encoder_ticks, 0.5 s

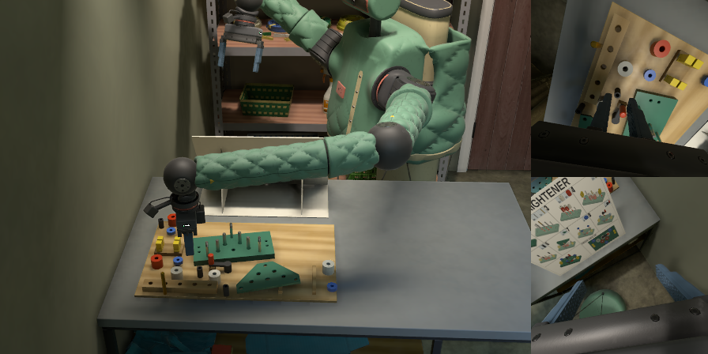R joints 139 41 -102 127 -67 67 -135, 549 -22 329, 34 27 -90, 64 -77 1, 110. L joints 111 48 -114 72 106 -87 1, 923 490 108, 0 -1 -100, -33 -95 1, 25. Torso joints 445. Base. Camera 1323 1781 1140, -36 -77 -53, -90 44 -2
3627,2513,884,3498,1281,2808,516,110,3314,2600,750,2863,3253,1060,2056,25,445,0,0,2048

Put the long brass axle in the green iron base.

3628,2513,885,3499,1282,2809,517,110,3261,2497,758,2631,3275,1051,1933,25,444,0,0,2048
